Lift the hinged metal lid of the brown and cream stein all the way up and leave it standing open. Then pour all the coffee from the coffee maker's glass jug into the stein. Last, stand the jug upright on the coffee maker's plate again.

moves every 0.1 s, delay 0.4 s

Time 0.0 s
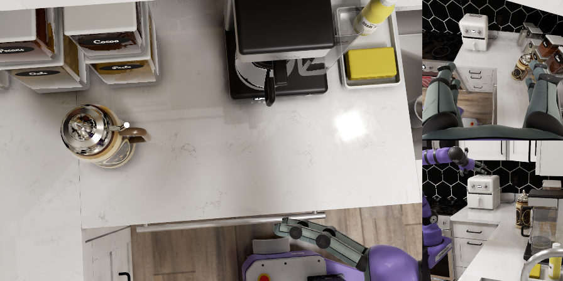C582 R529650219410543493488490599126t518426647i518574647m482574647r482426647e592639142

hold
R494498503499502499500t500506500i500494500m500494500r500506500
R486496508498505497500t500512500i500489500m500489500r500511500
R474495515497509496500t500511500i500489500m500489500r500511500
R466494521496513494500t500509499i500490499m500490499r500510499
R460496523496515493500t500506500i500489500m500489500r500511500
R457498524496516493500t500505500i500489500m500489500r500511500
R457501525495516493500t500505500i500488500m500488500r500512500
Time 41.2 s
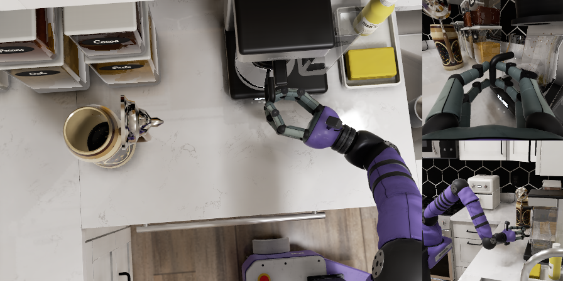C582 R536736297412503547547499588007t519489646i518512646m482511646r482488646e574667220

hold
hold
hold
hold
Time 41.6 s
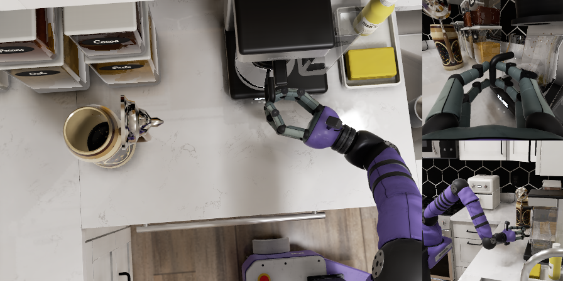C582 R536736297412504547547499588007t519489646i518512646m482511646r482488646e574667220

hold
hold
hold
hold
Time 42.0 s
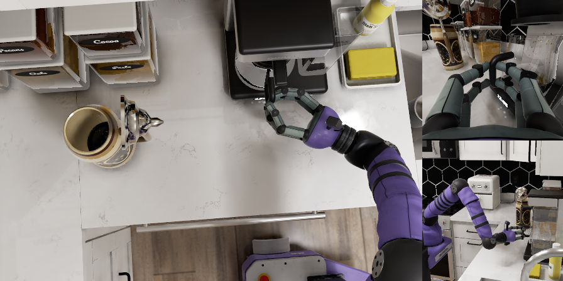C582 R536736297412504547547499588007t519489646i518512646m482511646r482488646e574667220

hold
hold
hold
hold
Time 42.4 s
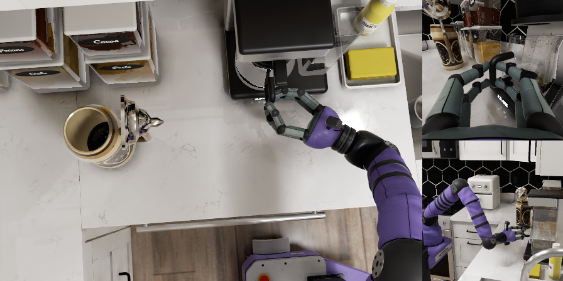C582 R536736297412504547547499588007t519489646i518512646m482511646r482488646e574667220

hold
hold
hold
hold
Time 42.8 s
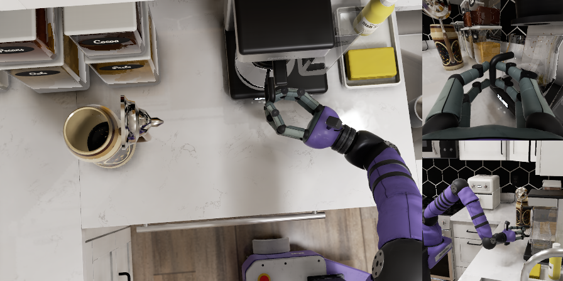C582 R536736297412504547547499588007t519489646i518512646m482511646r482488646e574667220

hold
R500500500499500500500t500522488i500466479m500470482r500531481
Rt500509496i500486494m500487495r500513495
Rt500499500i500501500m500500501r500500501
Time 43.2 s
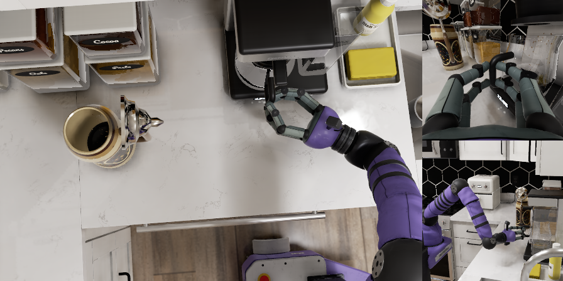C582 R536736297412504547547499588007t519489646i518512646m482511646r482488646e574667220

Rt500499500i500501500m500501500r500499500
Rt500499500i500501500m500501500r500499500
Rt500499500i500501500m500501499r500499499
Rt500495499i500504499m500504499r500496499
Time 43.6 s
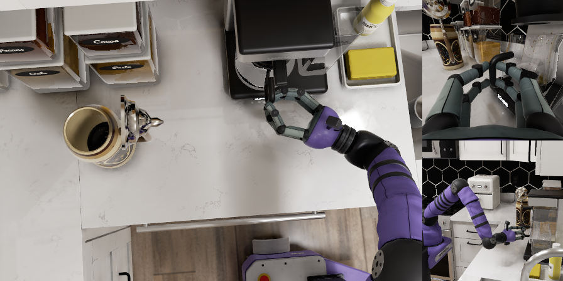C582 R536736297412504547547500588010t519487647i518513647m482512646r482487647e574667219

Rt500489499i500511499m500512499r500488499
Rt500486499i500514500m500514500r500486500
Rt500491500m500511501r500490501
hold
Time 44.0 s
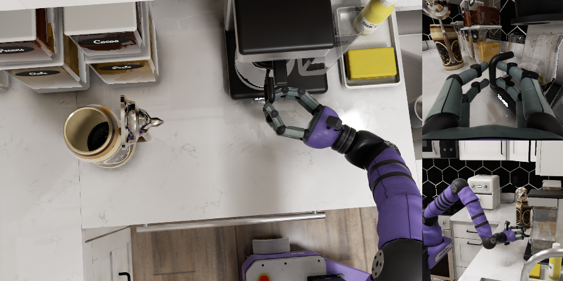C582 R536736297412504547547500588015t519484647i518515647m482515646r482485646e574667219

Ri500502500
Rr500499500
hold
hold
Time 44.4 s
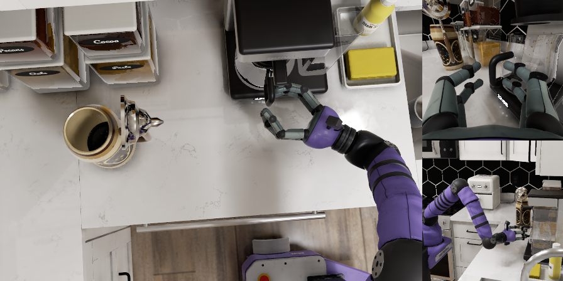C582 R536736297412504547547500588041t519472646i518528646m482528647r482472647e574667219

hold
R501500499
R506499497
R512499494
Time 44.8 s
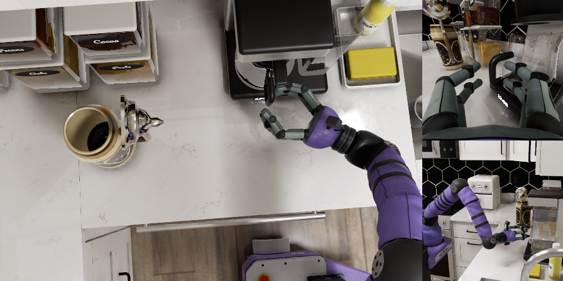C582 R536736297412504547547500588041t519472646i518529646m482529647r482471647e574667220

R516498492
R517498491
R518495490
R521492489
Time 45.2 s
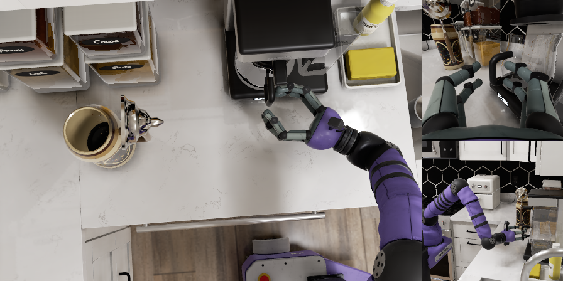C582 R538735295412504547547500588041t519472646i518529646m482529647r482471647e575667219

R523489488
R523488487
R519489489
R514491493
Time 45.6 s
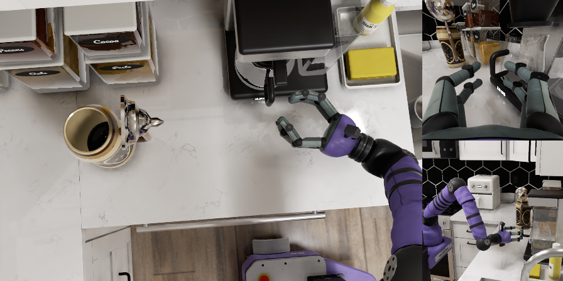C582 R547733291412504547547500588041t519472646i518529646m482529647r482471647e578665216

R508495497
hold
hold
hold
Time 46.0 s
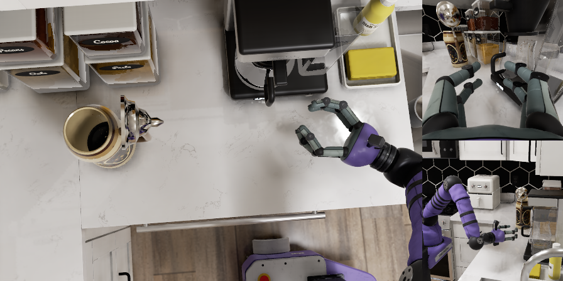C582 R555729286412504547547500588041t519472646i518529646m482529647r482471647e581662212

hold
hold
hold
hold
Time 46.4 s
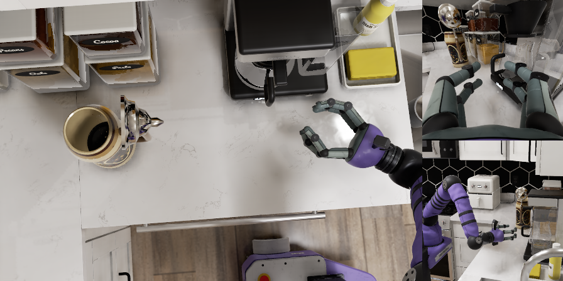C582 R556728286412504547547500588041t519472646i518529646m482529647r482471647e581662212

hold
hold
hold
hold
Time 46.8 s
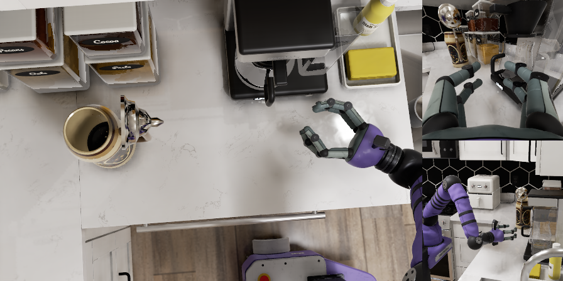C582 R556728286412504547547500588041t519472646i518529646m482529647r482471647e581662212

hold
hold
hold
hold
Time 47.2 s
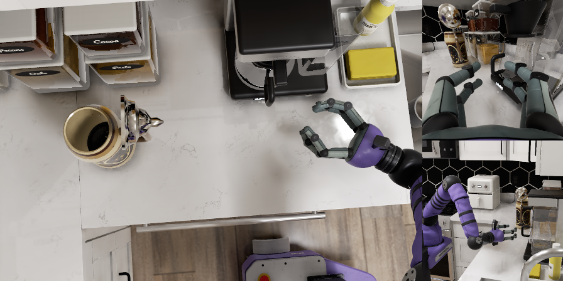C582 R556728286412504547547500588041t519472646i518529646m482529647r482471647e581662212

hold
hold
hold
hold
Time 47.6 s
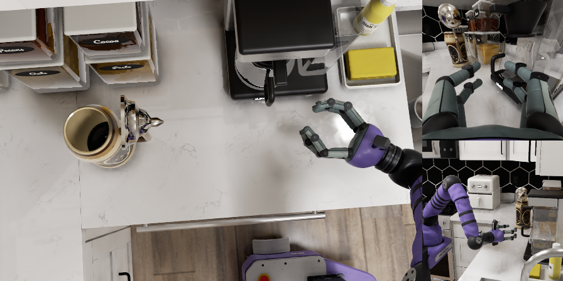C582 R556728286412504547547500588041t519472646i518529646m482529647r482471647e581662212

done
